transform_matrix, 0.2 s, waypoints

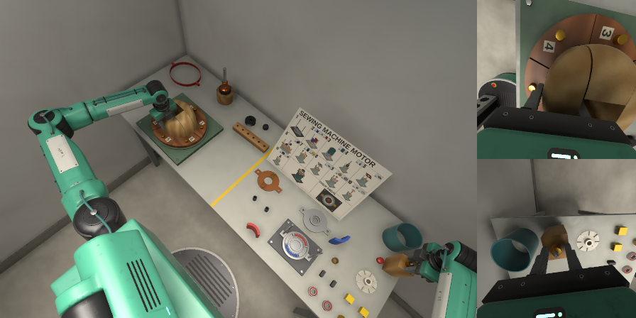R 704 -512 130, 0 0 -100, -99 -15 0, 34. L 485 587 85, 0 0 -100, 100 0 0, 52. Base. Camera 204 -102 1015, 36 31 -88, 70 -71 4
right matrix: 0.150 -0.989 0.002 0.704 -0.989 -0.150 0.001 -0.512 -0.001 -0.002 -1.000 0.130; gripper: 0.034
left matrix: 0.002 1.000 0.004 0.485 1.000 -0.002 -0.001 0.587 -0.001 0.004 -1.000 0.085; gripper: 0.052
base: 0.000 0.000 0.000

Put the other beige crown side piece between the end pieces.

right matrix: 0.150 -0.989 0.002 0.704 -0.989 -0.150 0.003 -0.513 -0.002 -0.002 -1.000 0.130
left matrix: 0.002 1.000 0.003 0.485 1.000 -0.002 -0.001 0.587 -0.001 0.004 -1.000 0.085; gripper: 0.042
